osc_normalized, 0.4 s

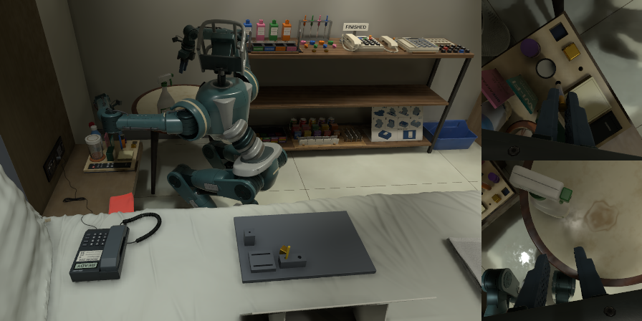R 391 -165 812, 26 6 -96, 24 -97 0, 30. L 556 188 540, -4 -26 -97, -99 13 1, 9. Base. Camera -809 1245 1547, 41 -70 -59, -85 -52 4

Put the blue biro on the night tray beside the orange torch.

[0.000, 0.000, 0.000, 0.000, 0.000, 0.000, 0.46, 0.001, -0.001, -0.073, 0.000, 0.000, 0.000, 0.86, 0.000, 0.000, 0.000]
